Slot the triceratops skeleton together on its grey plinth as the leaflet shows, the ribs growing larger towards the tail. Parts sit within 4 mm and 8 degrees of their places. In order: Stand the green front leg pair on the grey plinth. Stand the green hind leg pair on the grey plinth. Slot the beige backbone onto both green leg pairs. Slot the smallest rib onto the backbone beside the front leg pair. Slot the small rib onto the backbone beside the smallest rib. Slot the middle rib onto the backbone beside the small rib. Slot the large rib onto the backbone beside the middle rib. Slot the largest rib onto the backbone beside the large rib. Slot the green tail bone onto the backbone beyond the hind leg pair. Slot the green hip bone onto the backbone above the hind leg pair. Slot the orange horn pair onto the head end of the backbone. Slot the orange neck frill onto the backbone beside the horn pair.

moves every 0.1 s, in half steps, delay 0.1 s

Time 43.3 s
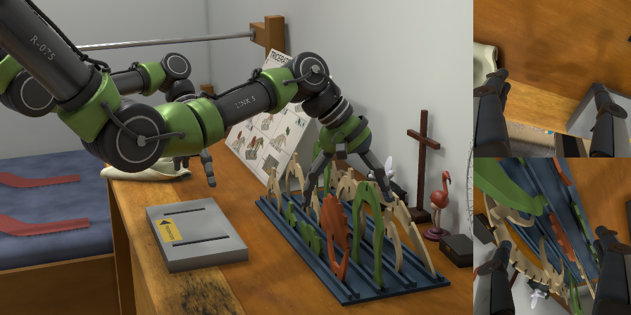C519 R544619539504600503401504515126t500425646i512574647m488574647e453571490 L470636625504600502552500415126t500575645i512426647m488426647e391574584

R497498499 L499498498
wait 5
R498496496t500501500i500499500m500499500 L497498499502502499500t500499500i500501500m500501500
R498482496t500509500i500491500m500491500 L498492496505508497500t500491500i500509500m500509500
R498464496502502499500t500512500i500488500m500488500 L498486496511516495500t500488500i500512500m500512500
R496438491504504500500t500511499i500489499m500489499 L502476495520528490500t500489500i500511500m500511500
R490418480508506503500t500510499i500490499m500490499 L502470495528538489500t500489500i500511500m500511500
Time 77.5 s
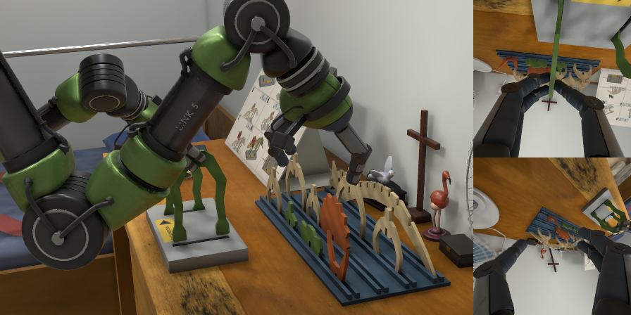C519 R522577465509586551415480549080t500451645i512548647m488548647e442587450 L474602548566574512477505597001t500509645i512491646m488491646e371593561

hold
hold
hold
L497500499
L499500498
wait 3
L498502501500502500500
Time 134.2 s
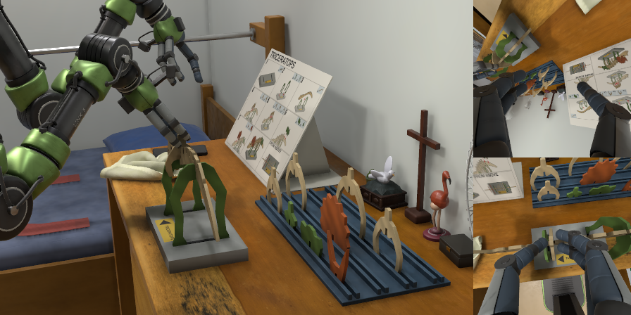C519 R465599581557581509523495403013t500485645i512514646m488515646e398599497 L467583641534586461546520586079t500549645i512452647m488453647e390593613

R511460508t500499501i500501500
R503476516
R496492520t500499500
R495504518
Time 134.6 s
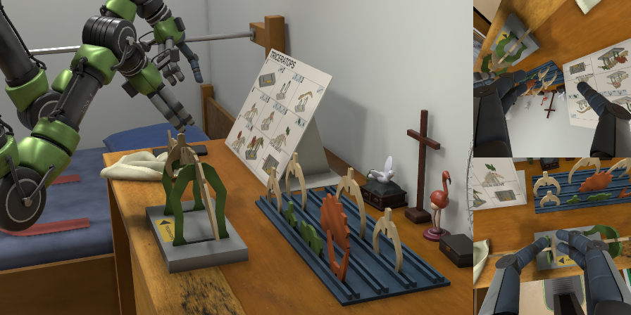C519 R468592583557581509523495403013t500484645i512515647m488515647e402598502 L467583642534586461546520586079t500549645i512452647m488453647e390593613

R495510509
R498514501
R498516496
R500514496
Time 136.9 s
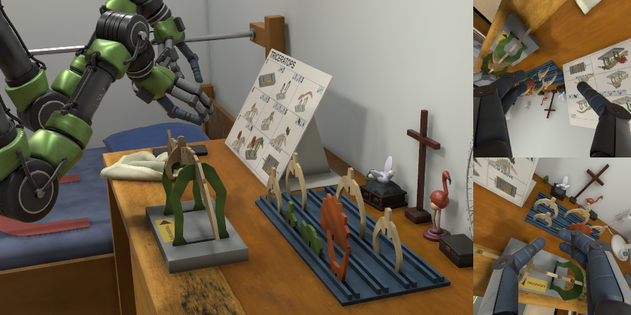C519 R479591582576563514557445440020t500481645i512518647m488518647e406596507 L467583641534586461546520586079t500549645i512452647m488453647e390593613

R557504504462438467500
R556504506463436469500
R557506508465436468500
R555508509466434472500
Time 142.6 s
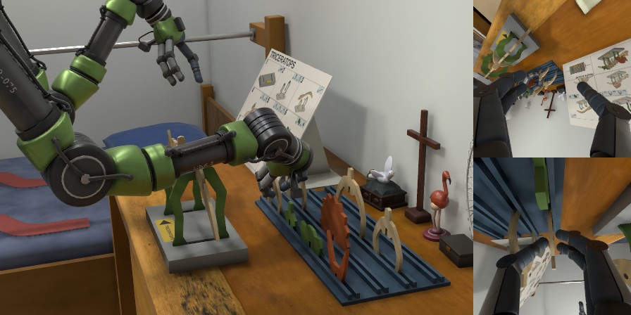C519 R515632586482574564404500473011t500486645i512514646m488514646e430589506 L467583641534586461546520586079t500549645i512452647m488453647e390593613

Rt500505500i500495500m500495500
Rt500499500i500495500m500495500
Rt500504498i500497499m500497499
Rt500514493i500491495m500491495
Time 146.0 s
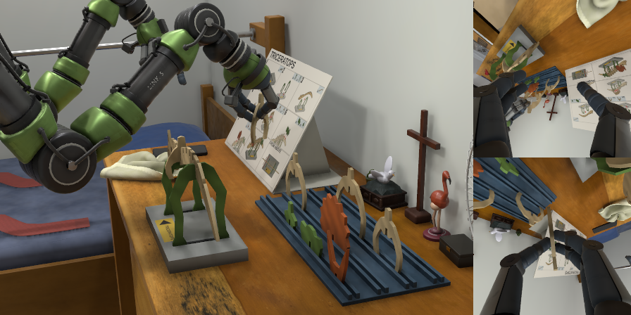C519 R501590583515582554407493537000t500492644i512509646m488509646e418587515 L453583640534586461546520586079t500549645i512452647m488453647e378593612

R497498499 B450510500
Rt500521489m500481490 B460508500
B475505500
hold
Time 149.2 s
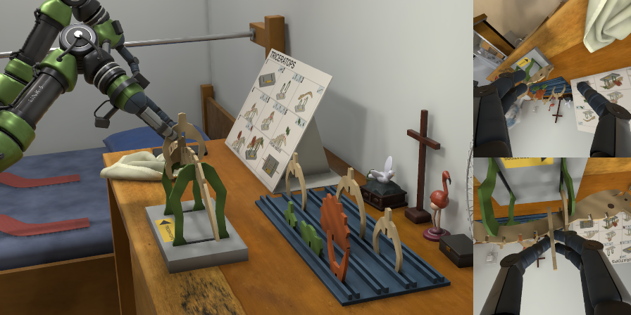C519 R462597572562574524468496595000t500492644i512509646m488509646e377593512 L431583639534586461546520586079t500549645i512452647m488453647e355593610

hold
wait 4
R499502498
R500504500
R500510500
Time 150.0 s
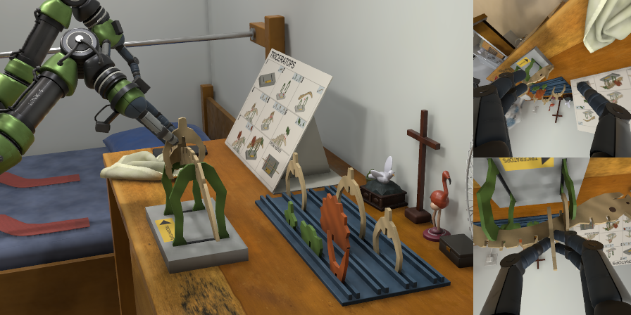C519 R462598572562575524468496595000t500492644i512509646m488509646e376593511 L431583639534586461546520586079t500549645i512452647m488453647e355593610

R499514498
R499518498
R498518496t500520490i500481490
R498518496
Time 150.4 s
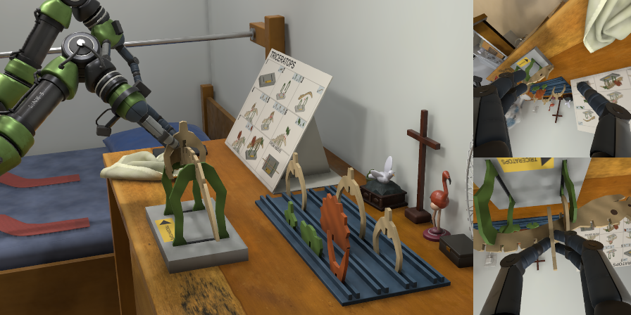C519 R462600572562575524468496595000t500492644i512509646m488509646e376593511 L431583639534586461546520586079t500549645i512452647m488453647e355593610

R496518497
R499518498499500503500
R499518498499500507500
R499518498
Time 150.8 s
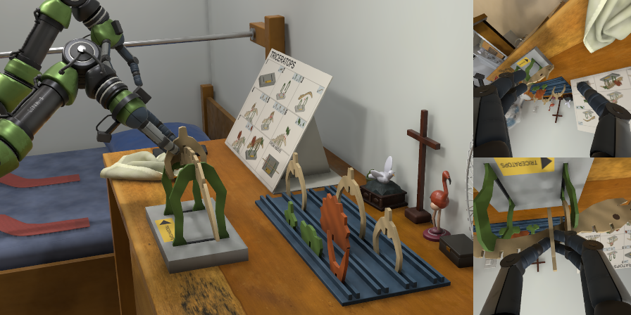C519 R462603572562575524468496595000t500491644i512509646m488508646e375594510 L431583639534586461546520586079t500549645i512452647m488453647e355593610

R499520498498500505500
R498520496
R498518496
hold
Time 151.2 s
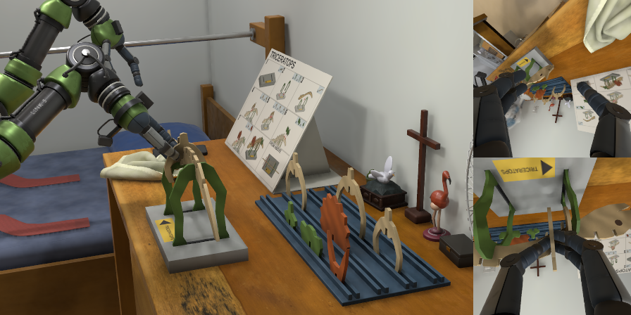C519 R462606572560577523469495595000t500491644i512509646m488508646e376594510 L431583639534586461546520586079t500549645i512452647m488453647e355593610

hold
R498502496500500500500
R498500496501500497500
hold
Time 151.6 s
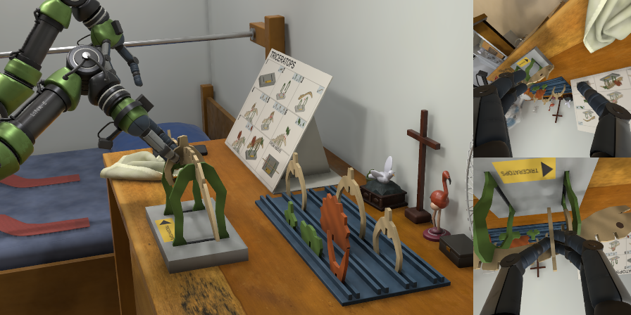C519 R462607572560576524468496595000t500491644i512509646m488508646e376594510 L431583639534586461546520586079t500549645i512452647m488453647e355593610

hold
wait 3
Rt500511496i500490496m500490496
Rt500499500i500499500m500499500
Rt500499500i500501500m500501500
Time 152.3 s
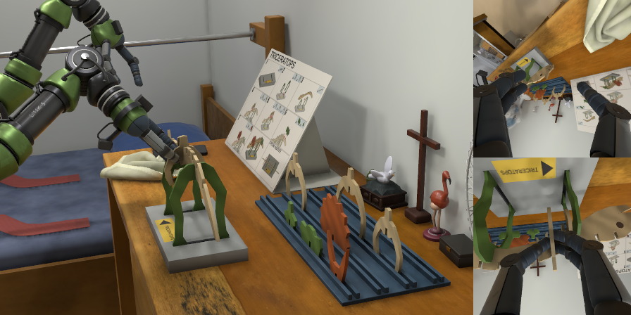C519 R462607572561576524468496595001t500491645i512509646m488509646e375594509 L431583639534586461546520586079t500549645i512452647m488453647e355593610

Rt500498500i500503500m500502500
Rt500497499i500504499m500503499
Rm500503500
Ri500502500m500503500
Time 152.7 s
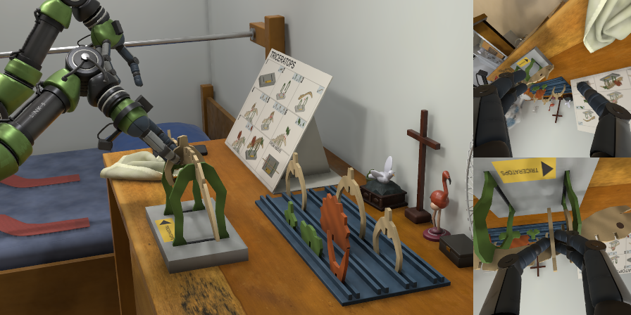C519 R462608572561576524468496595007t500488644i512512646m488511646e375594509 L431583639534586461546520586079t500549645i512452647m488453647e355593610

R498496496t500498500
R498490496 L505500491500502500500t500491500i500508500m500508500
R498476496t500499501i500501500 L515504481500506500500t500488500i500512500m500511500
R499462498t500499501m500501500 L534510466498512501500t500488500i500512500m500511500
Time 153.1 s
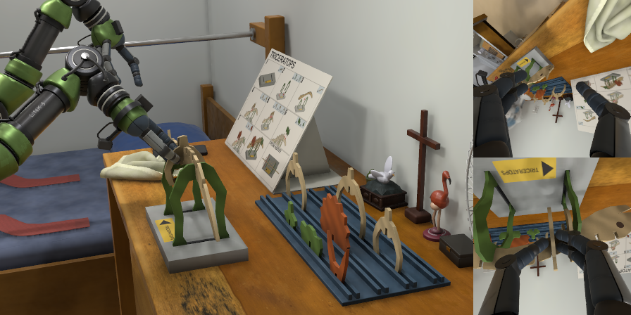C519 R462607572561576524468496595011t500486644i512514646m488514646e375594509 L432583638534586461547520586071t500545645i512456647m488456647e355593610

R499452498t500499501 L553516448499520503500t500488500i500512500m500512500
R497444495500496500500 L568520429497526504500t500488500i500512500m500512500
R494438487501492502500t500499500 L581524414497530504500t500488500i500512500m500512500
R494438461502482508500t500491500i500509500m500509500 L589526404498532501500t500488500i500512500m500513500
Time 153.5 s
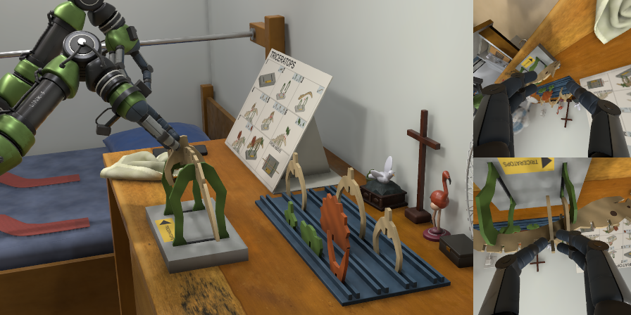C519 R462599572560576524467496594013t500484645i512514646m488514646e377593511 L441586630528586456556522580042t500529645i512471647m488471647e358592608

R497444424502470514500t500483500i500518500m500518500 L593530398497534499500t500497499i500503499m500504499
R505456386504460518500t500476500i500524500m500524500 L595528397499532498500t500488496i500510497m500510497
R514468364504458518500t500475500i500526500m500526500 L595528398500532496500t500498500i500502500m500502500
R521476354503460516500t500482500i500518500m500518500 L592526405502528495500t500490497i500508498m500509498
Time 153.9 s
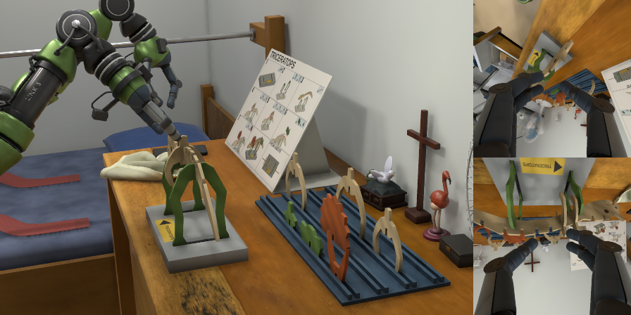C519 R462590559548580535452491587052t500465646i512534646m488534646e378594507 L457591613518585451571523567020t500518643i512481645m488481645e366589605

R524480351502462513500 L584524417503524492500t500502502i500500501m500500501
R524482351501464511500 L569518436503518492500t500496499i500504499m500504499
R522484352500466509500 L551512453501514493500t500489496i500509497m500509497
R523484354499466507500 L533508471502508495500t500503501i500499501m500498501
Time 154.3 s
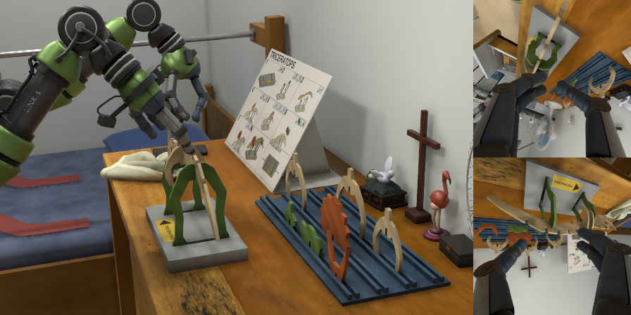C519 R467587531531583547433484573079t500451646i512547646m488547646e379596493 L472595599514585450581520556008t500512643i512486644m488487645e375585601

R521484354499466507500 Lt500507503i500496502m500495502
R519484360496466506500 L504500494
R513484371496468506500
R509486394496472506500
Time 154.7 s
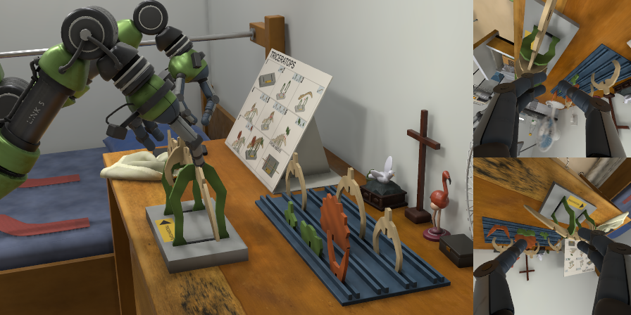C519 R470585510519584550422482560079t500451646i512547646m488547646e384596487 L474596597514586450582518555018t500518645i512483646m488483646e376585600

R506488420496478506500
R503492450497486504500
R501494475
hold
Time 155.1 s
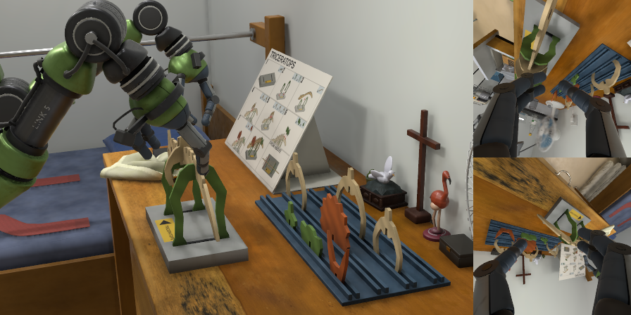C519 R471583497510585551416480550079t500451646i512547646m488547646e390594481 L474596596514586450582518555019t500519646i512483646m488482647e376585600

R497498499
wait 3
L498498501
R497498504
L497498504
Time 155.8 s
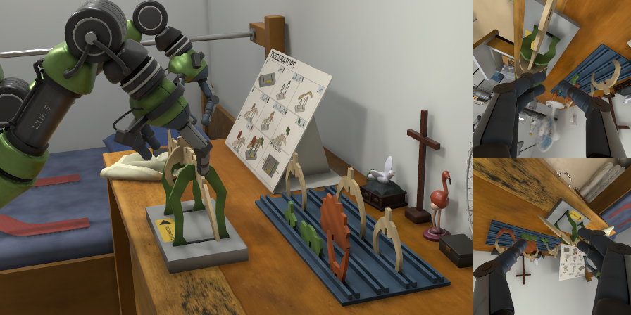C519 R472583496510586551416480550079t500451646i512547646m488547646e390593481 L474596597514586450582518555019t500519646i512483646m488482647e376585600

R496498502500498500500
hold
hold
hold
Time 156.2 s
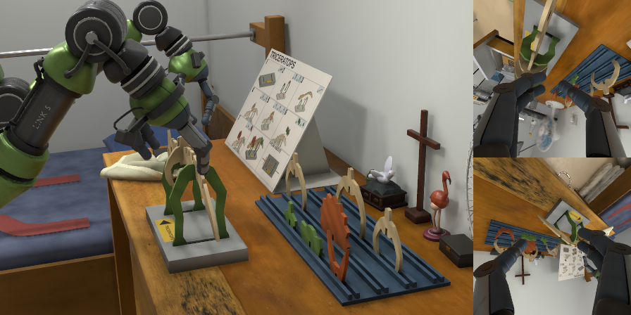C519 R471583497509586551415480549079t500451646i512547646m488547646e391593481 L474596597514586450582518555019t500519646i512483646m488482647e376585600

B502498500
B508491500
R498500501 B517481500
B526471500
B533463500
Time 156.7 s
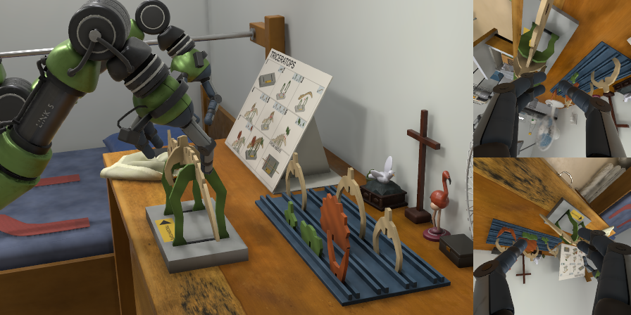C519 R476582494510586551415481549080t500451646i512547646m488547646e399593476 L479595595515585450582518555019t500519646i512483646m488482647e385585595

B539457500
B542454500
R497498499 B542453499
B541455499
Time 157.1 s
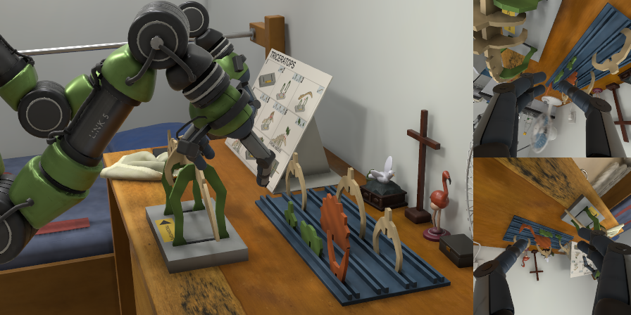C519 R499584479509586551415480549080t500451646i512547646m488547646e421593462 L502596580514586450582518555019t500519646i512483646m488482647e407585581

B538459500
B532464500
B525471500
B517480500
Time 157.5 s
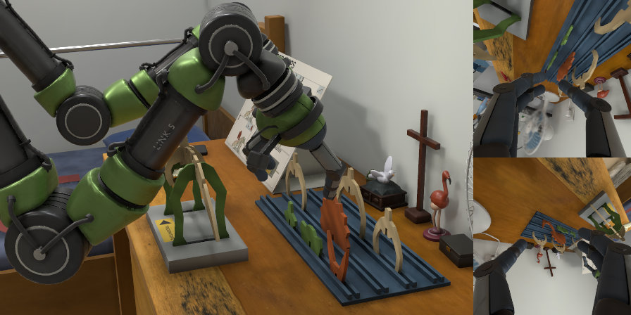C519 R519584467509585551415480549080t500451646i512547646m488547646e439593450 L522596567514586450582518555019t500519646i512483646m488482647e424585569

B509491500
hold
hold
hold
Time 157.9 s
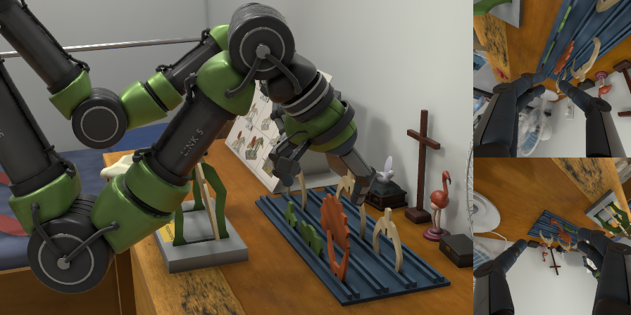C519 R522583464509585551415480549080t500451646i512547646m488547646e441593449 L525596564514586450582518555019t500519646i512483646m488482647e427585568

hold
hold
hold
hold
